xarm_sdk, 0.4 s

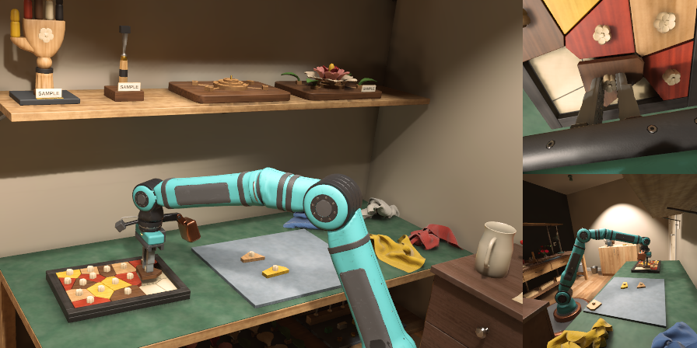R 788 371 61, 0 0 -100, 100 -8 0, 17. Camera -676 1107 896, 76 -58 -30, -58 -81 10
arm.set_servo_cartesian([788.4, 370.9, 60.9, -179.8, 0.0, 85.6])
arm.set_gripper_position(131)

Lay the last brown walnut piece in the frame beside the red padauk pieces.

arm.set_servo_cartesian([788.2, 370.7, 57.4, -179.8, 0.0, 85.6])
arm.set_gripper_position(0)
